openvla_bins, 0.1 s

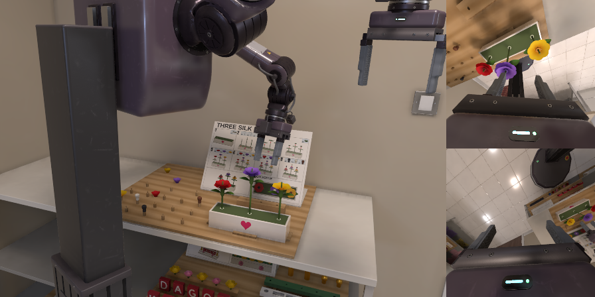R 312 -120 653, -3 96 29, -70 -23 68, 110. L 133 33 1125, -22 97 4, 65 17 -74, 62. Base. Camera 622, 3 -96 -29

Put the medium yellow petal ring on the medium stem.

128 128 128 128 128 128 255 111 121 133 130 128 126 145 128 128 128
